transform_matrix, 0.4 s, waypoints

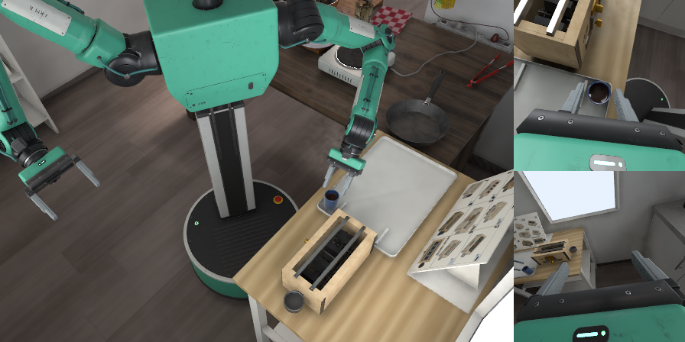R 393 -436 427, 78 49 -40, 53 -85 -1, 110. L 356 267 97, 37 -49 -79, -80 -60 0, 52. Base. Camera 1096 -146 1242, -61 13 -78, 29 95 -6
right matrix: 0.346 0.528 0.776 0.393 0.200 -0.849 0.489 -0.436 0.917 -0.014 -0.399 0.427; gripper: 0.110
left matrix: 0.473 -0.802 0.366 0.356 -0.632 -0.598 -0.494 0.267 0.614 0.003 -0.789 0.097; gripper: 0.052
base: 0.000 0.000 0.000

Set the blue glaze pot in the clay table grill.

right matrix: 0.344 0.528 0.776 0.392 0.200 -0.849 0.489 -0.436 0.917 -0.013 -0.398 0.427
left matrix: 0.472 -0.802 0.367 0.359 -0.637 -0.598 -0.486 0.264 0.609 -0.004 -0.793 0.052; gripper: 0.062
